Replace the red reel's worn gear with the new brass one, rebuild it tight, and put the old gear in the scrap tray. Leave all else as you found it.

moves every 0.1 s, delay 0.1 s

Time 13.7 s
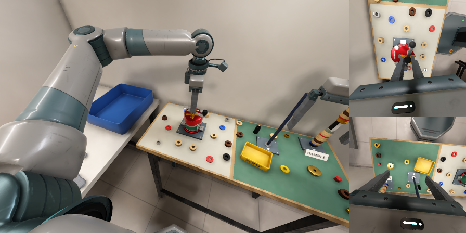C543 R614585319500600500410500544128e653537246 L520596364500600500494500400023e435530360

L498499499500427500500
L498499498500427500500
L498499498500426500500e503490498
L499499498499426500500
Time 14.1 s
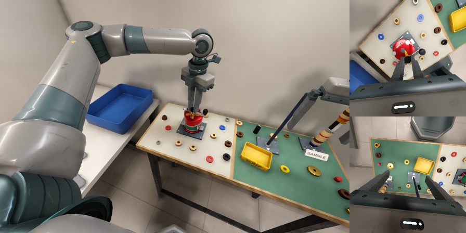C543 R614585319500600500410500544128e653537246 L520596364500600500571500429023e435527360

L499499498499427500500e503488497
R499499499 L499499498499427500500
L499499498499427500500
L499499498500426500500e503487496
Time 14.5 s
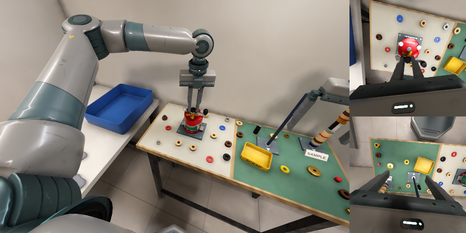C543 R614585319500600500410500544128e653537246 L520597364500600500600500506023e435523358

L499499498500427500500e505480494
L500499498500427500500
L500499498500439500500e505483494
L500499498500462500500
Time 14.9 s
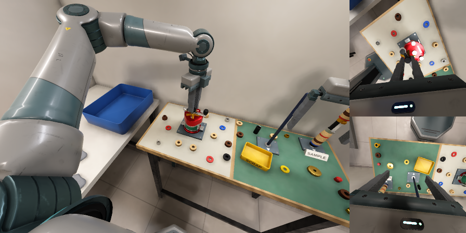C543 R614585319500600500410500544128e653537246 L520597364500600500561500579023e436518357

L500499498500496500510
L500499498500531500506
L500499499500556499500e499513505
L499499500500569500500
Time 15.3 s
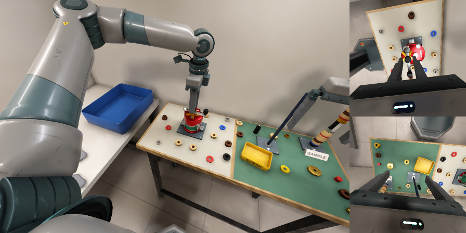C543 R614585319500600500410500544128e653537246 L520596364500600500544500590029e436516356

L499500500500573500500
L499500499500574500500e501514505
L499500499500574500500
L499499499500574500500
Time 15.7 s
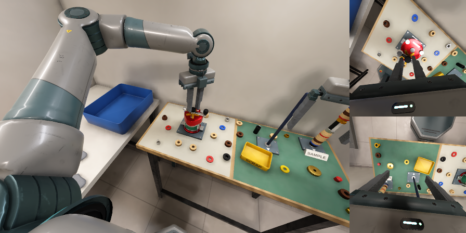C543 R614585319500600500410500544128e653537246 L520596364500600500595500530029e435521358

L499499499500574500500
L499499499500574500500e501513504
L499499500500574500500
L500499500500574500500
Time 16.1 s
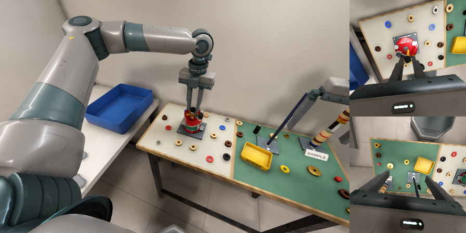C543 R614585319500600500410500544128e653537246 L520596364500600500585500448029e435525359

L500499499500574500500e504513504
L500499499500574500500
L499499499501574500500e503511503
L499500499501573500500
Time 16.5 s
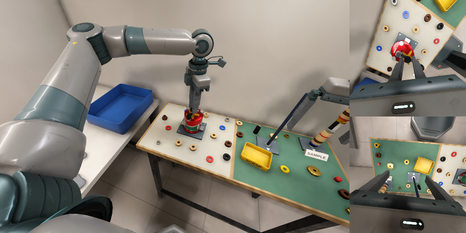C543 R614585319500600500410500544128e653537246 L520596364500600499516499401029e435529360

L499499499501573500500e502509502
L499499499500574500500
L499499499500574500500e502509502
L500500499500574500500
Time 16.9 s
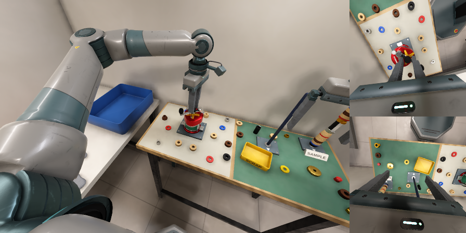C543 R614585319500600500410500544128e653537246 L520596364500600500436500423029e435532361

L500499500500574500500
L500499499500574500500e502509502
L499499499500574500500
L499499499500574500500
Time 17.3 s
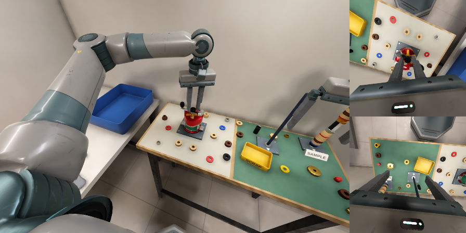C543 R614585319500600500410500544128e653537246 L520597364500600500400500498029e435536362

L499500499500574500500e503510502
L499500499500574500500
L500499499500574500500e502506501
L499499499500567500500
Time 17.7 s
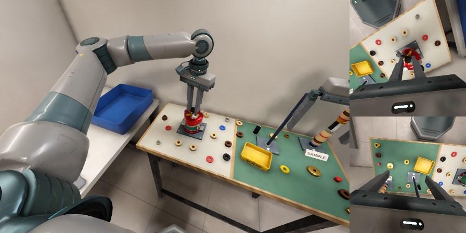C543 R614585319500600500410500544128e653537246 L520597364500600500433500574029e436539362

L499499499500545500500
L499499499500516500471e499494499
L500499499500478499500e499483497
L500499499500450499500
